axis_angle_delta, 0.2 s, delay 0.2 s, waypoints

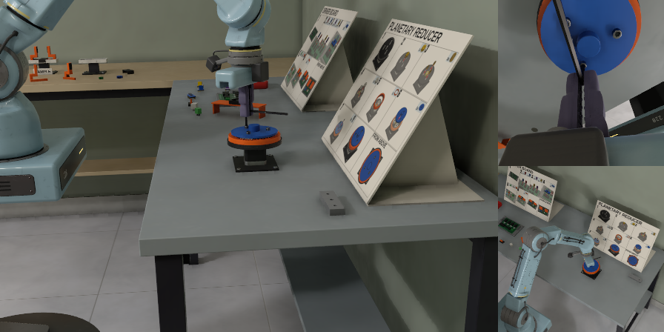R 561 -97 106, 1 0 -100, -59 -81 0, 3. Camera 469 -1267 349, 8 95 -29, 100 -9 -2

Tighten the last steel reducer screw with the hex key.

position: 0.0 -0.2 -0.1; rotation: 0.01 0.00 -1.00 53.8; gripper: 0.0
